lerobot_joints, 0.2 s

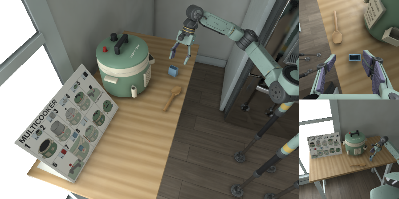R joints 61 92 -63 86 -71 99 -41, 761 -93 133, 13 41 -90, 95 -30 0, 74. Torso joints 621. Base. Camera 635 812 911, 19 -59 -79, -95 -31 0
{"j1.pos": 61.1, "j2.pos": 92.3, "j3.pos": -62.8, "j4.pos": 85.9, "j5.pos": -71.0, "j6.pos": 99.1, "j7.pos": -41.0, "grip.pos": 62, "t1.pos": 621.0, "forward.pos": 0.0, "left.pos": 0.0, "turn_left.pos": 0.0}

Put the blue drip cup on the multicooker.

{"j1.pos": 61.8, "j2.pos": 91.2, "j3.pos": -64.4, "j4.pos": 82.7, "j5.pos": -72.5, "j6.pos": 99.2, "j7.pos": -46.6, "grip.pos": 62, "t1.pos": 620.7, "forward.pos": 0.1, "left.pos": 0.0, "turn_left.pos": 0.0}
